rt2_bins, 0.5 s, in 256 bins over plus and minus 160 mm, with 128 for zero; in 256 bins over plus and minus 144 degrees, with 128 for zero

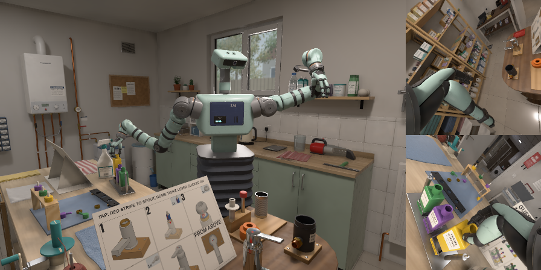R -154 -661 186, 0 0 -100, 78 -62 0, 17, tips 13 23 104, 18 53 105, 3 53 105. L 317 365 561, 0 0 -100, -100 0 0, 81, tips 13 10 103, 18 -89 104, 3 -90 105. Base. Camera 1360 -246 571, -98 9 -17, 9 100 -1

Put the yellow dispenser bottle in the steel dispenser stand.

0 128 128 123 128 128 128 247 128 128 128 128 128 128 128 128 128 128 128 128 128 128 128 0 128 128 128 128 128 128 128 128 128 128 128 128
